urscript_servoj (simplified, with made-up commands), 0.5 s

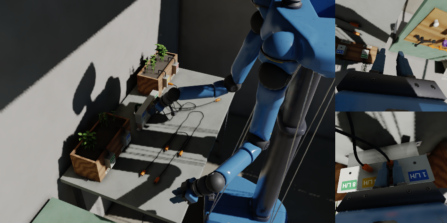R joints -9 9 76 -20 -50 33, 616 -189 87, 61 -17 -77, 26 96 0, 14. L joints 54 -9 107 40 -77 -64, 413 437 168, 70 -10 -71, 14 99 0, 30. Torso joints 816. Base. Camera 356 1229 1350, 9 -75 -66, -99 -12 1
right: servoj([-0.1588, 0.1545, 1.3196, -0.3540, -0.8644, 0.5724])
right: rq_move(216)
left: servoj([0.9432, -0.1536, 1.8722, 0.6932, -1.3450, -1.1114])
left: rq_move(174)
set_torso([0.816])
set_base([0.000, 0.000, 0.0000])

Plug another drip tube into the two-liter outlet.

right: servoj([-0.1598, 0.1495, 1.3278, -0.3545, -0.8674, 0.5728])
right: rq_move(175)
set_base([-0.001, 0.000, 0.0002])
